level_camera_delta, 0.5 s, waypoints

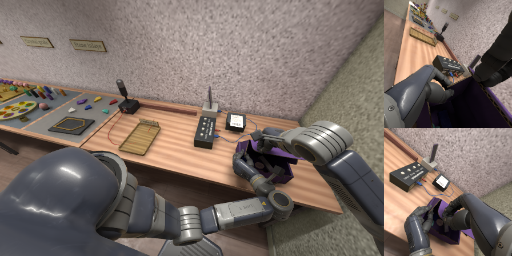R 264 397 290, 1 100 7, 21 -7 97, 0, tips 16 43 124, 23 52 125, 7 49 125, -10 41 61, -21 40 55. L 240 510 348, 34 30 89, 94 -2 -35, 0, tips 17 -39 125, 26 -50 126, 7 -51 125, -10 -43 56, -22 -42 51. Base. Head 30 44. Camera 626, 0 70 72, 100 0 0

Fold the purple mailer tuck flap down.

R504492507496501501500t501514495i499496499m499495497r500501498l500501498 L500499500500500500500t504464481i492518492m498509496r500500500l500500500 B500500500
